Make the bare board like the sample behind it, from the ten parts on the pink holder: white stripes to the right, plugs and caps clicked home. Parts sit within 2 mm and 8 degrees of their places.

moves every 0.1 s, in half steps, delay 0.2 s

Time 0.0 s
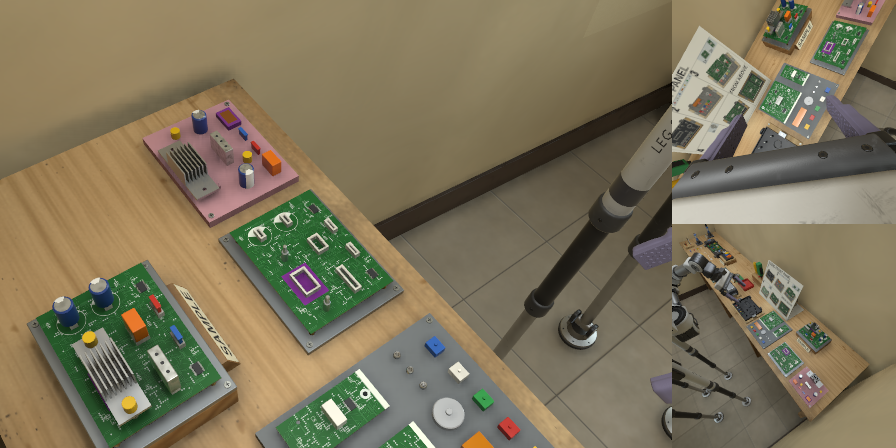C553 R565607310435576504521513597110e682604288

hold
B502497500
B506489500
B511479500
B514471500
B516467500
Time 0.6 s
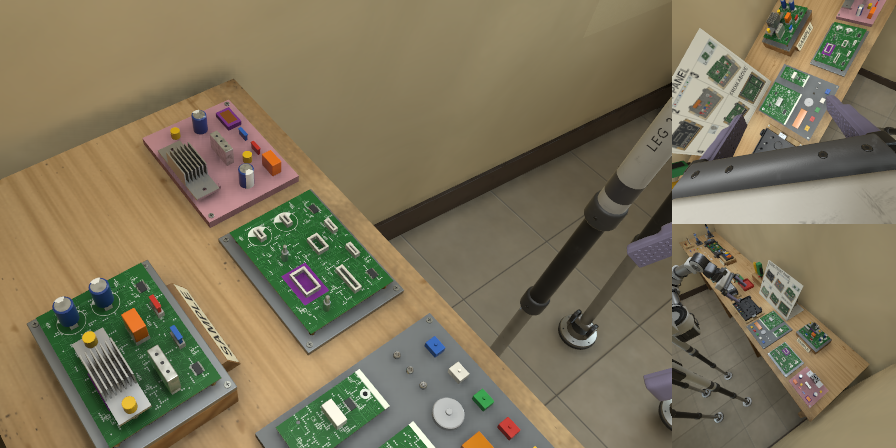C553 R560607312435576504521513597110e677604289

B516468500
B514474500
B509484500
hold
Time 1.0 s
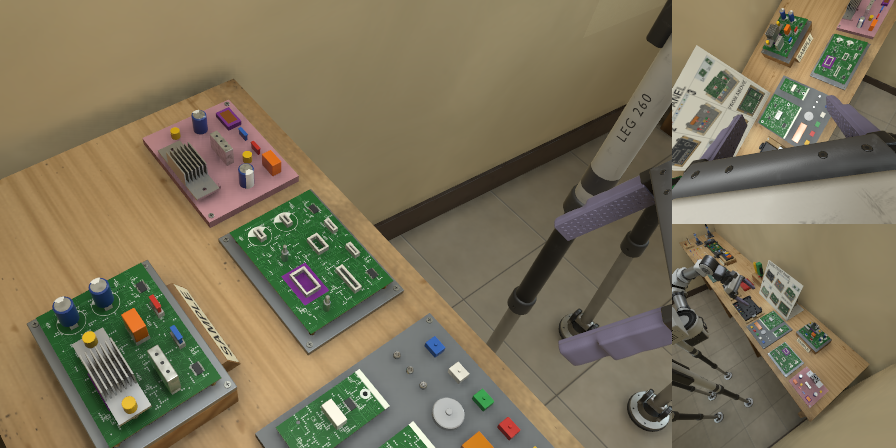C553 R548607318435576504521513597110e664604295

hold
hold
hold
hold
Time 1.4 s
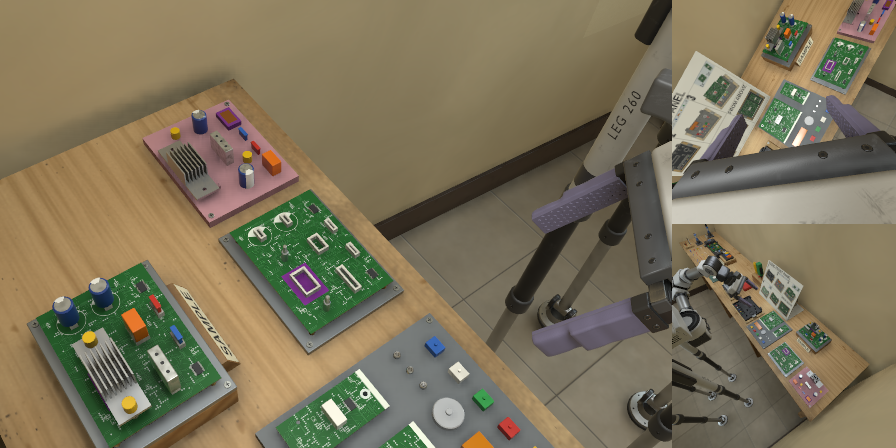C553 R547607318435576504521513597110e663603295

hold
hold
R497504506500498500460
R492508513500496500460
R487512522502494498460
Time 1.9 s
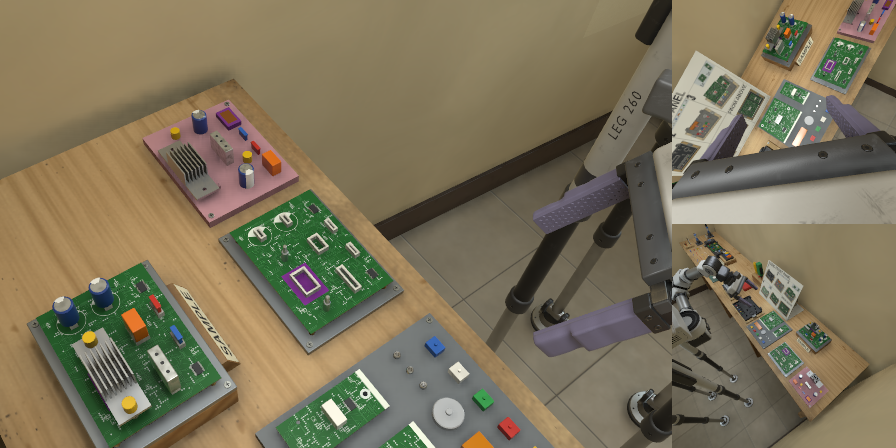C553 R546607319435576503520513597110e663603295

R480518531502492498500
R467532551503486495460
R453544571505478495460
R442552587505474493461e414402492
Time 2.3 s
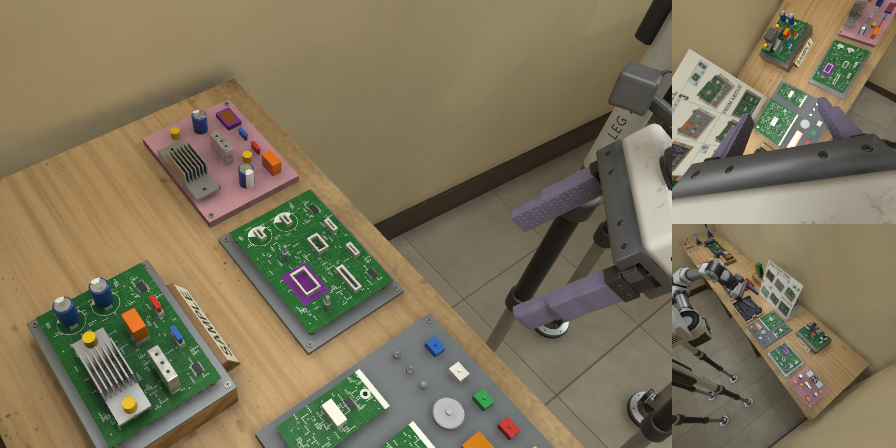C553 R541612327437578499512511599067e659597295

R439558595505472491500e365424472
R437560600505472491500e319458459
R437560600505472493500e289488465
R437556596505472495500e283496490
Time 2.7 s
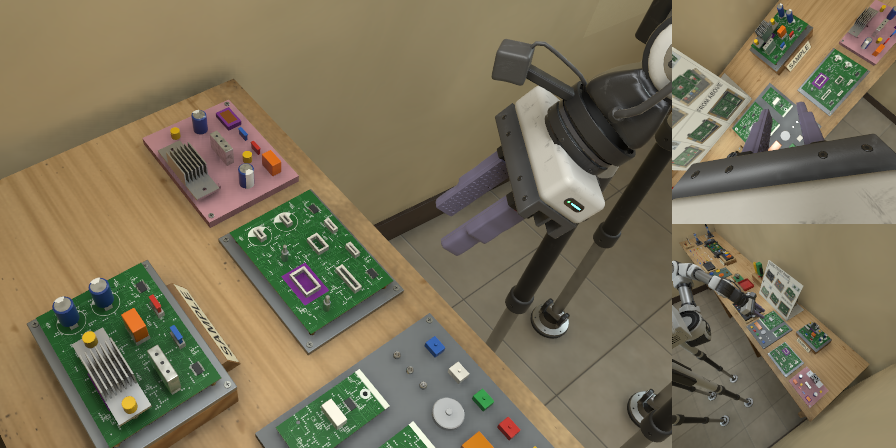C553 R530623344442581492496507600035e633581290

R439556595505472493500e290494517
R441556595505472493500e291516537
R441556597505472493500e291552550
R439558599505472493500e310552569
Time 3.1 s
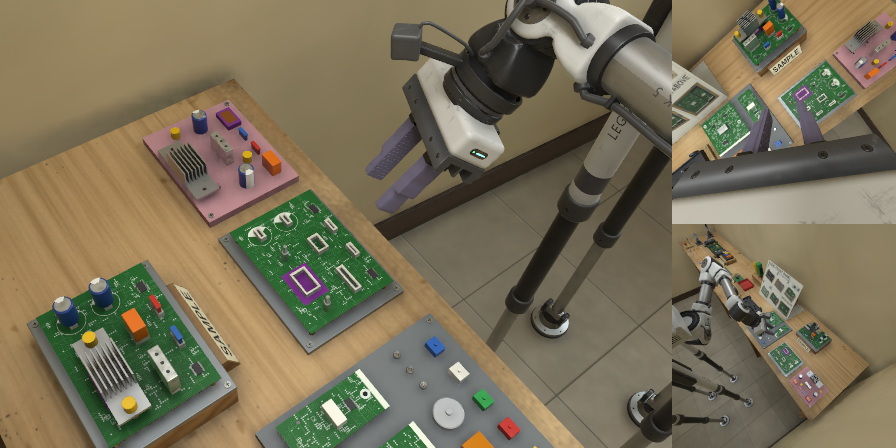C553 R517634364448584484476504597035e590581292

R439560599505472493500e341526591
R439560601505472495500e367512605
R439558601505472495500e384518607
R440554593505474495500
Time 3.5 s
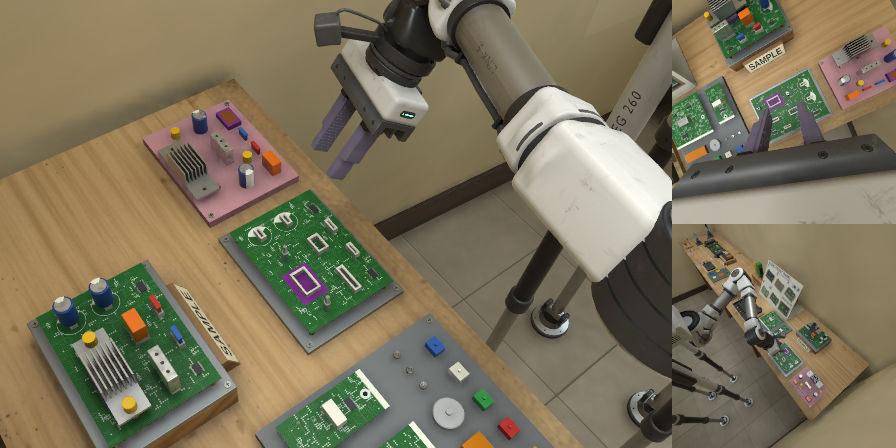C553 R505646384456587478457502590035e556589310

R447548584505478495500
R462536564505484495500
R476524544504490497500
R485514524504494499500
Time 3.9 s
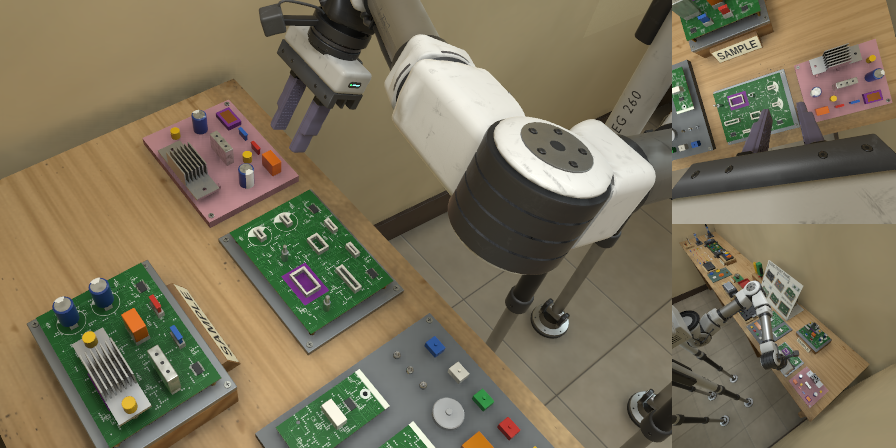C553 R494657402464589474442501582035e539594329

R490508514502496500500
R493504509
R495504509500498500500
R497502506
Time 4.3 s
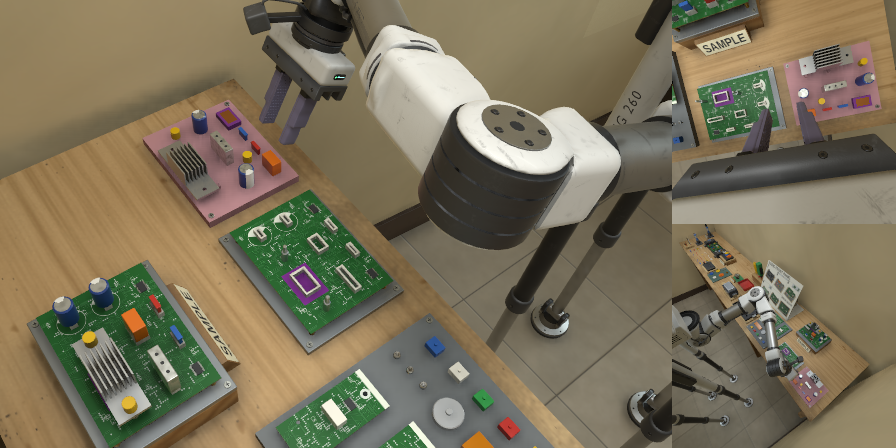C553 R492659405465590473440500580035e536596333

hold
R500500500
hold
R500500500
R499490506502500498500
R498478514505500495500
R494496531510500488500
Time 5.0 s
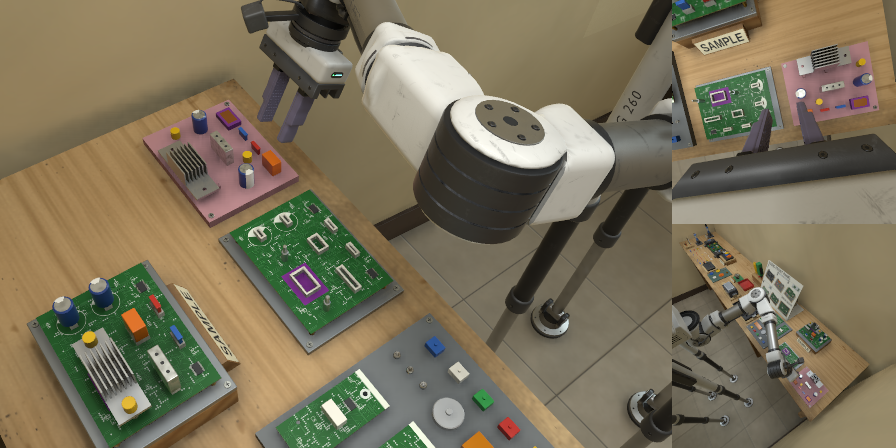C553 R492658406465590474440500580035e536596334

R495528547516500484500
R494556545514500486500
R496566529
R498568512
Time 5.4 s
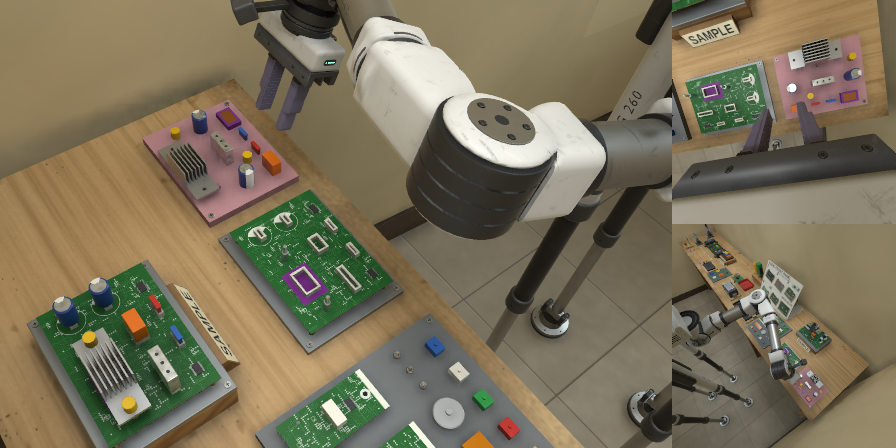C553 R491660413473594481440499580035e533601338

R499568506
R501560504
R502550502
R500532500
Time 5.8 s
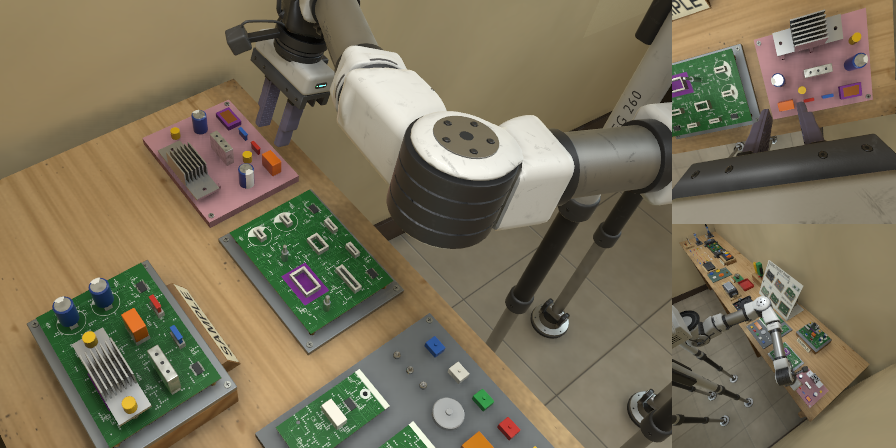C553 R490676416475595482440499580035e531608340

R500520500
R500508500
hold
hold
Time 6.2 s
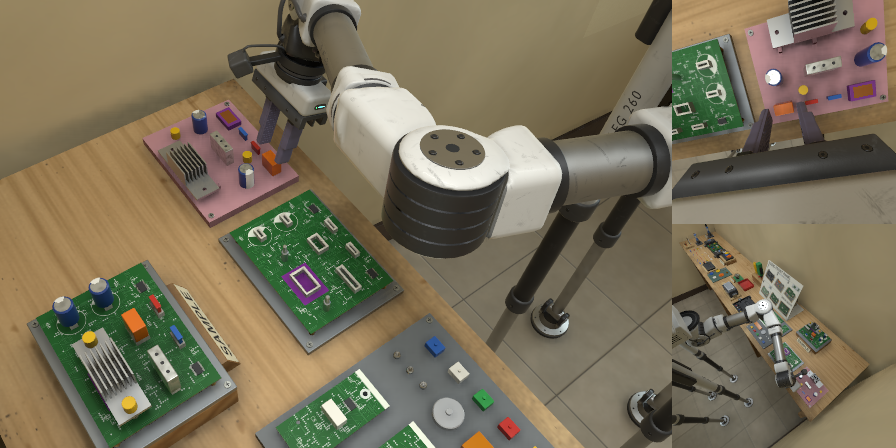C553 R490681416474595482440499580035e531610340

R500516498
R500530498
R502530500
R502518502
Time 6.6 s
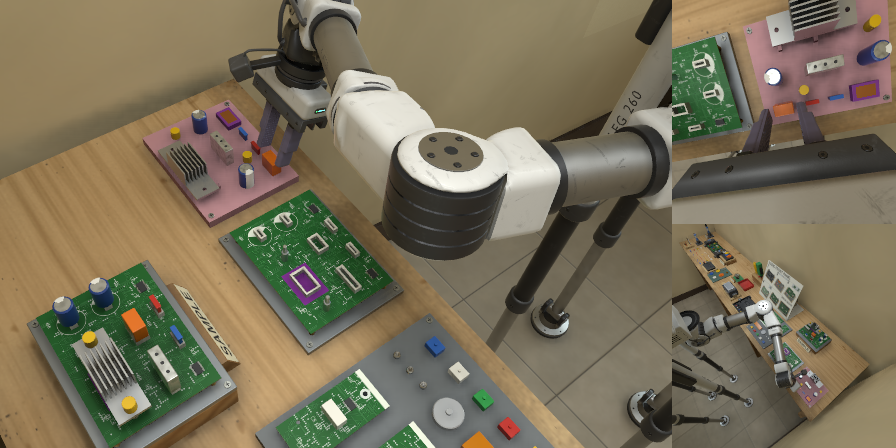C553 R490684416474595482440499580035e530612340

hold
hold
R498500498500500500480
hold
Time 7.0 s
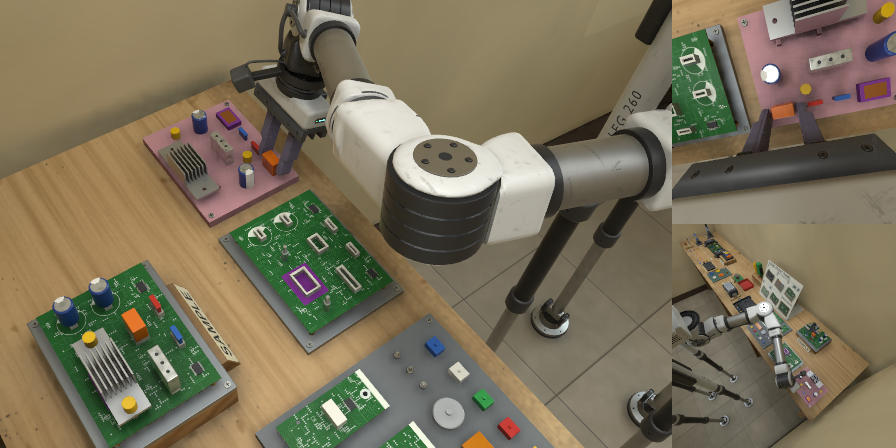C553 R491686416474595482440498580035e530613340

R500502500
hold
hold
hold
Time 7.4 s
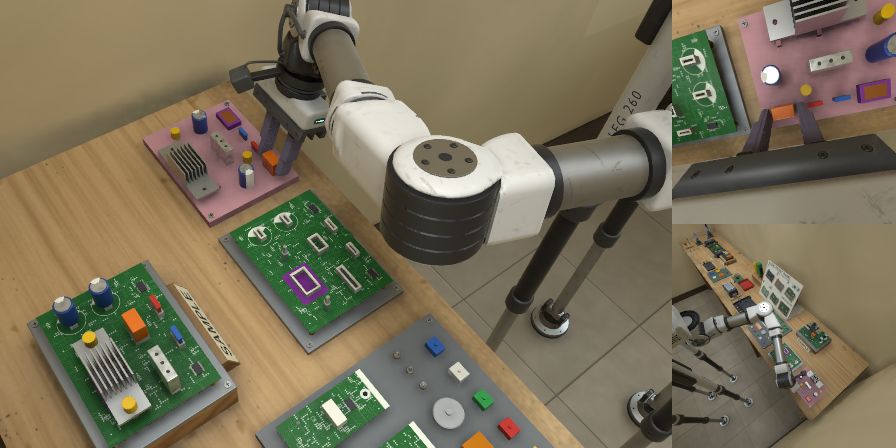C553 R490686416474595482440498580027e530613340

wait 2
R502474498
R505450489
R518444459
R534460429
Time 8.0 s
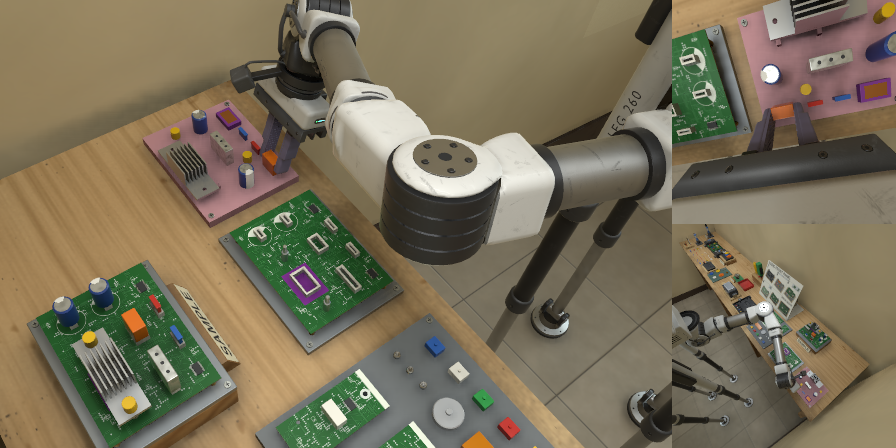C553 R491683415474595482440498580027e531611339

R544480407
R549494402
R551500400500500498500
R549500404
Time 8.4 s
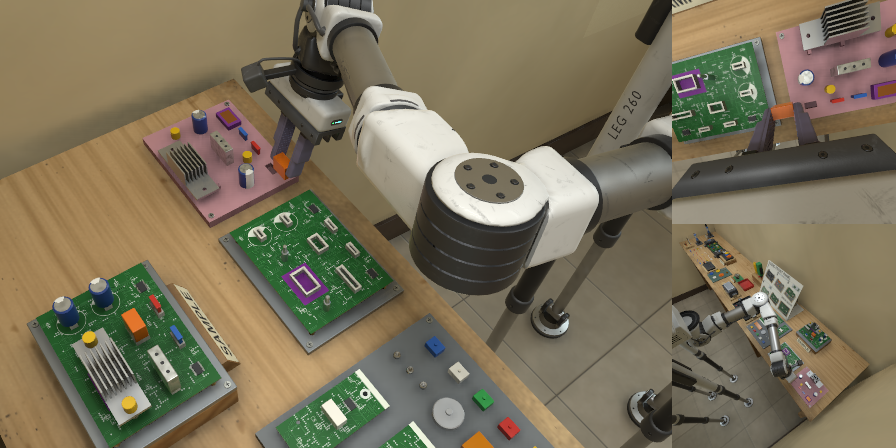C553 R498676400474595483440498580027e540606322

R540502422
R528504444
R514508470
R505512489
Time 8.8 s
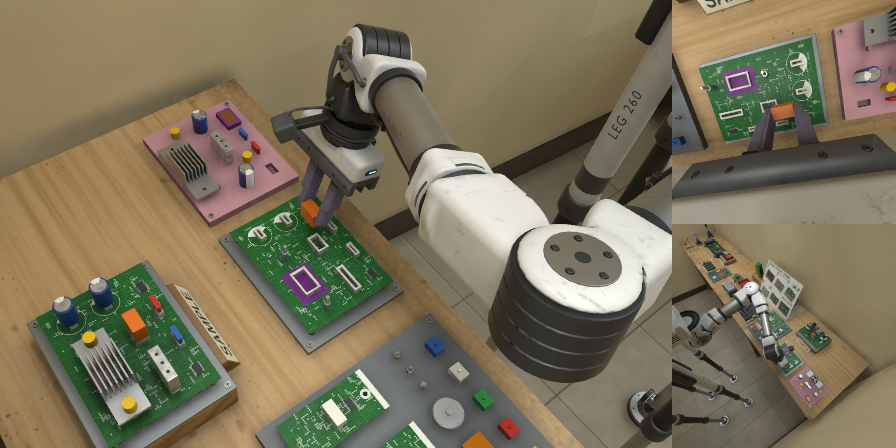C553 R506676383474595483440498580027e552605307

hold
hold
R500500500
hold
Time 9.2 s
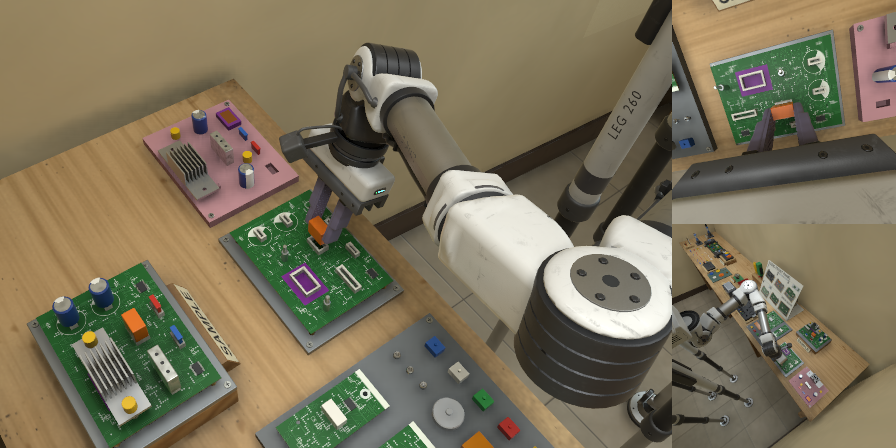C553 R507678380474595482440499580027e553605307

hold
R498504498
R498506498
R498508498
R500508500
R500512500
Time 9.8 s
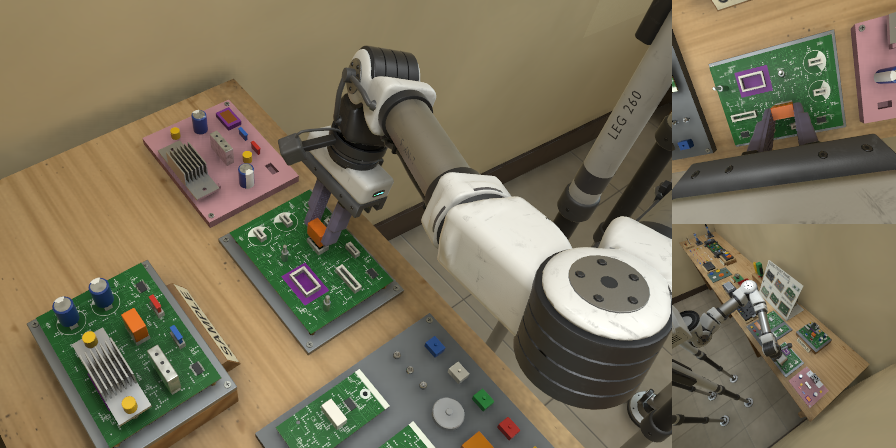C553 R507679380475595482440499580027e553606306

R502516498
R502522498502498498500
R501528496501498496500
R501528496
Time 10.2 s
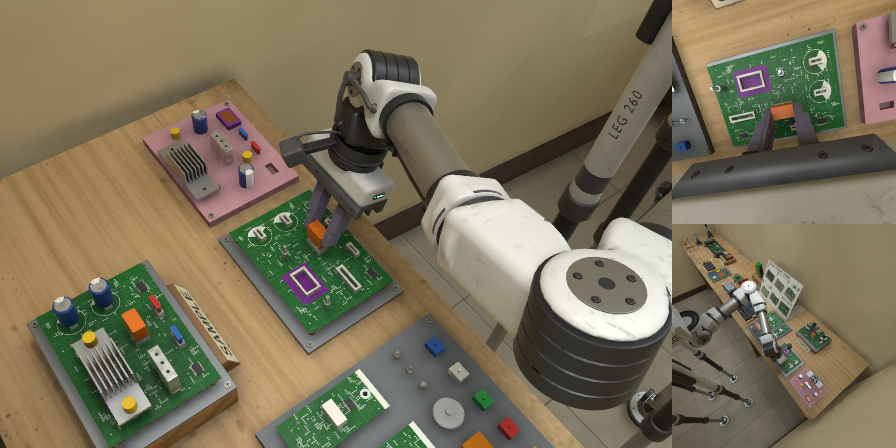C553 R507680380474595482440498580027e553606306

hold
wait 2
R502514498
R500506500500500498500
R500502500500500500500
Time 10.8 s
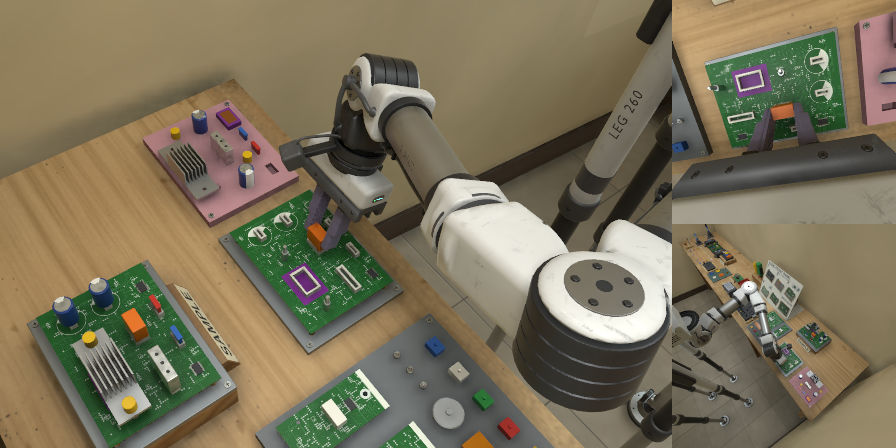C553 R507681380474595482439498579027e553607306

R500498500
hold
hold
R500498500500500500510
R500500500500500500508
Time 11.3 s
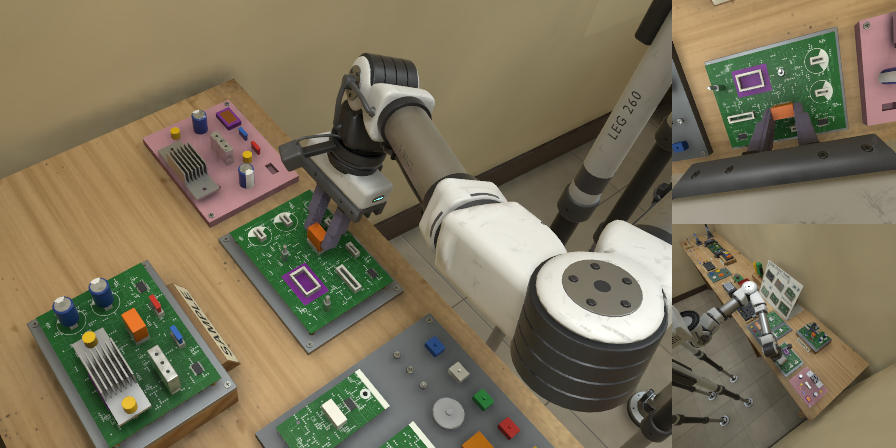C553 R507681380474595482439499579027e553607306

hold
hold
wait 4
R498476500
R495454507
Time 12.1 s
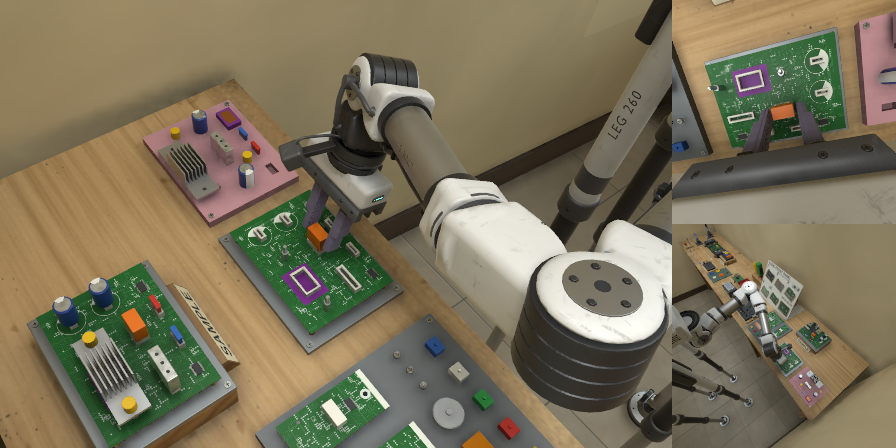C553 R507681380474595482439498579035e553607306

R480452533
R465468566500500500489
R452484588
R449494596
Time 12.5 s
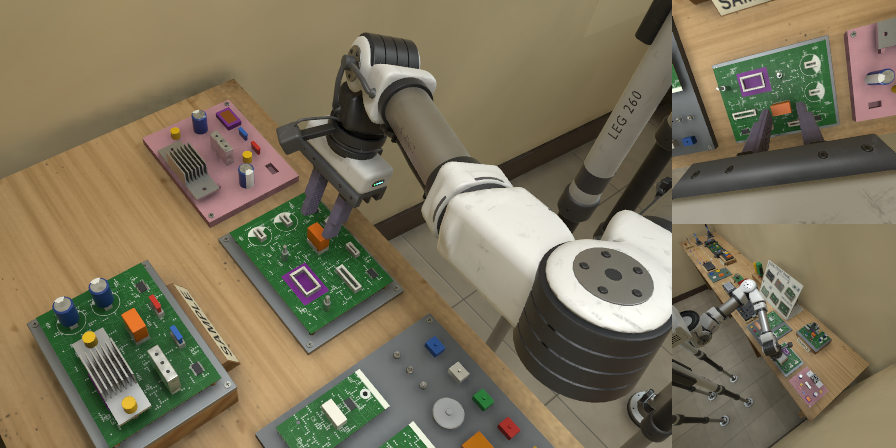C553 R505673384474595482439498579035e548603312

R449500596
R447502596
R447504596
R450506592
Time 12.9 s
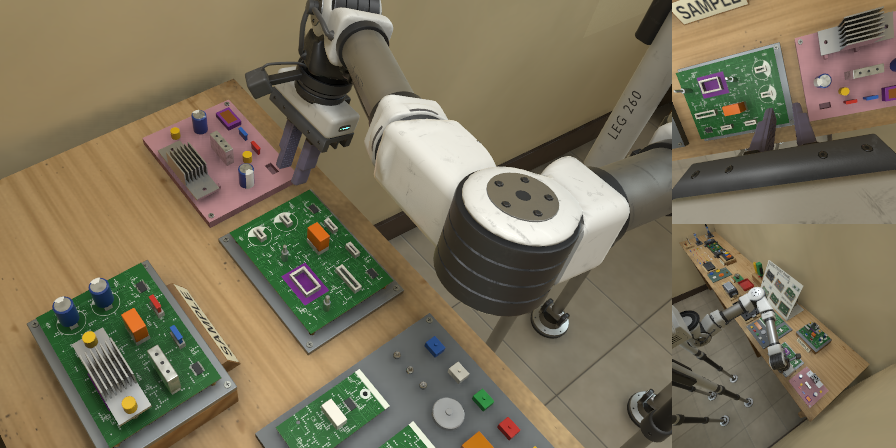C553 R495672404475595482439499579024e535605330

R460522576
R470538557
R482548531500502502500
R492546513
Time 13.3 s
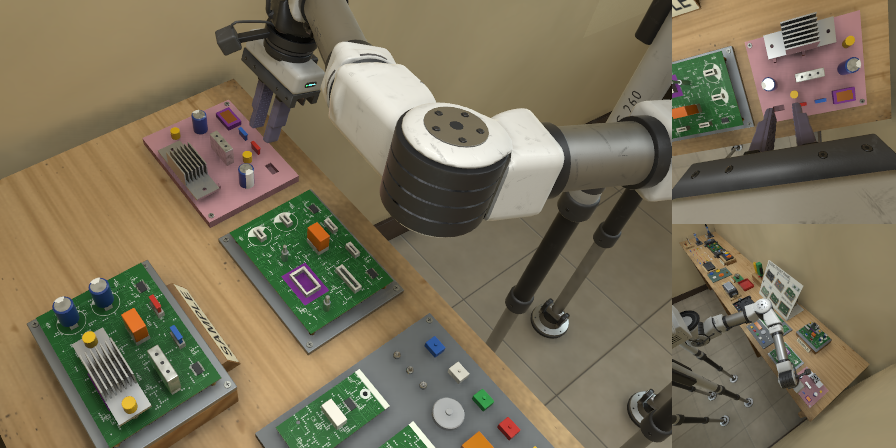C553 R486675421475595482439499579024e529608347

R499532504
R500520500500500500500
hold
hold
